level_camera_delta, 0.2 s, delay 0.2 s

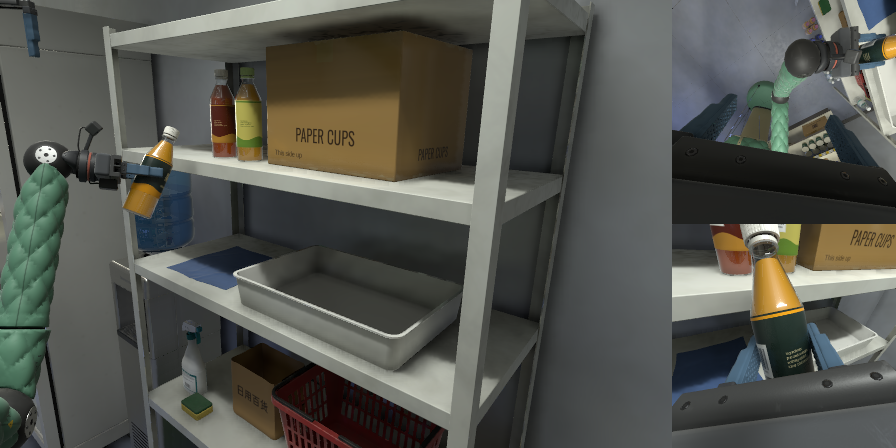R -411 152 980, 90 17 40, 43 -29 -85, 54. L -628 -97 849, 0 100 0, 99 0 10, 110. Camera 486, 1 26 97, 100 -2 0

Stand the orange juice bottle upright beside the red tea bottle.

R491408553520486497489 L499500499
